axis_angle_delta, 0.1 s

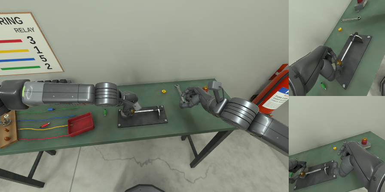R 451 -139 1007, 26 72 -64, 94 -34 0, 15, tips 17 26 106, 17 68 108, 6 44 74, -10 40 66, -22 39 60. L 447 76 926, 0 0 -100, -91 41 0, 8, tips 18 -31 107, 18 -62 108, 7 -45 62, -10 -43 56, -22 -42 51. Head 2 45. Camera 86 2 1405, 69 2 -72, 3 -100 0

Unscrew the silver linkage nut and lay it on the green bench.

right position: 0.0 0.0 0.0; rotation: -0.66 -0.75 0.03 0.1; thumb: 0.0 0.0 0.0; index: 0.0 0.0 0.0; middle: 0.0 0.0 -0.1; ring: 0.0 0.0 0.0; little: 0.0 0.0 0.0
left position: 0.2 0.0 0.0; rotation: -0.02 0.00 -1.00 22.0; gripper: 0.8; thumb: 0.0 0.0 -0.1; index: 0.0 -0.1 0.0; middle: 0.0 0.1 0.5; ring: 0.0 0.2 0.3; little: 0.0 0.1 0.3
head: -0.1 0.0
